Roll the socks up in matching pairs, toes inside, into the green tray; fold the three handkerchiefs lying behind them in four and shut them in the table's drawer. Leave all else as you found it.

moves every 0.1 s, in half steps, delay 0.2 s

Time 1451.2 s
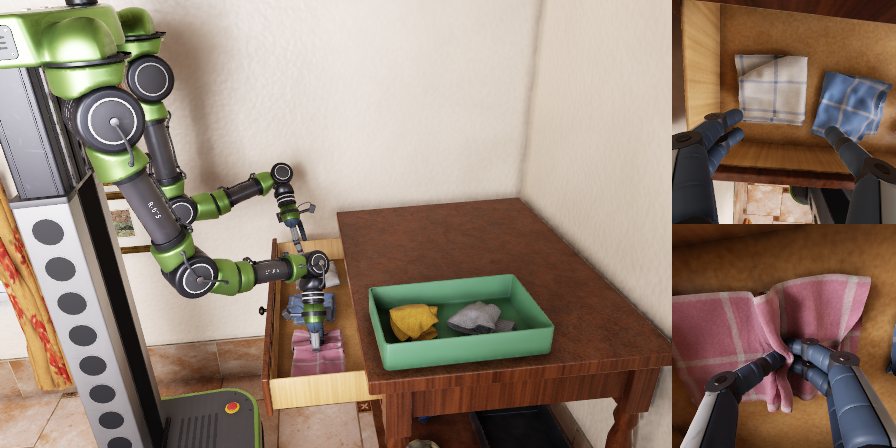C526 R473728526500600505498495600000t500494640i512507644m488506643e409641492 L460696616521598501507500400089t500554646i512447647m488448647e374644587

Rt500518490i500483492m500485493
Rt500520488i500482491m500483491
Ri500481491m500483491
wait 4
Rm500482491
hold
hold
R498494498
R499490496t500521488
R499484496
R501480494502500500500i500481490
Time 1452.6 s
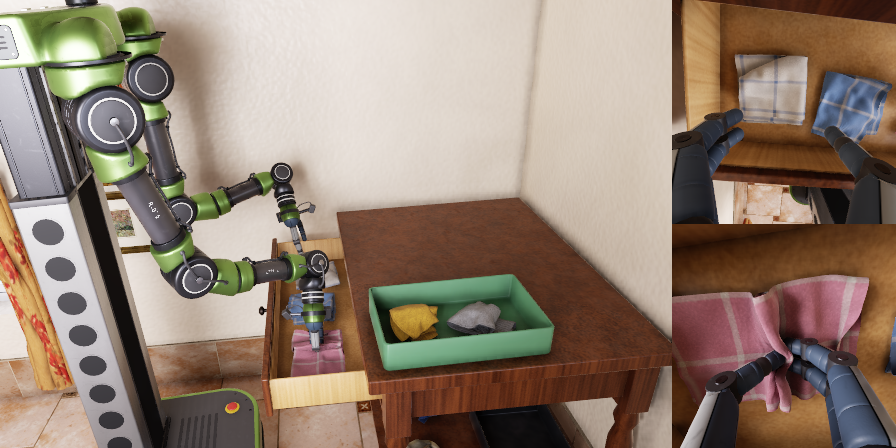C526 R473727526500600505498495600000t500494641i512507644m488506644e409641491 L460696616521598501507500400089t500554646i512447647m488448647e374644587

R501474494t500521487
R499472494
R499470494502498498500
R499470494504498499500
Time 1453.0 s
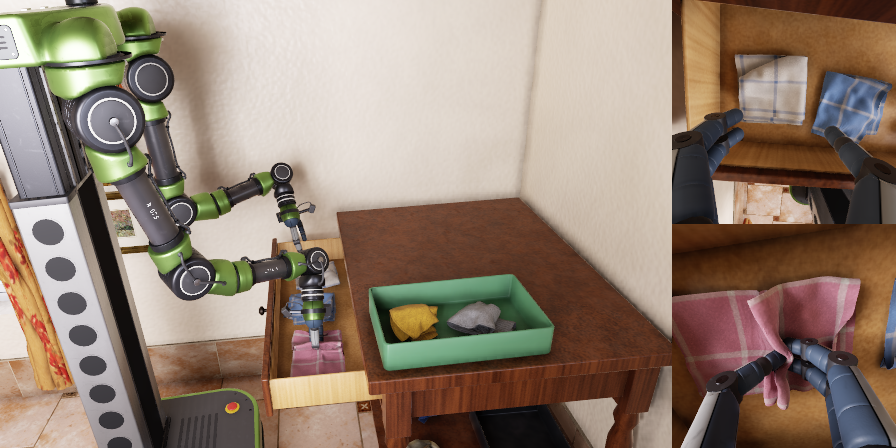C526 R473724525499600506498494600000t500494641i512507644m488506644e407642490 L460696616521598501507500400089t500554646i512447647m488448647e374644587

R499472492
R501470492
R501470492502500500500
R499470494502500500500
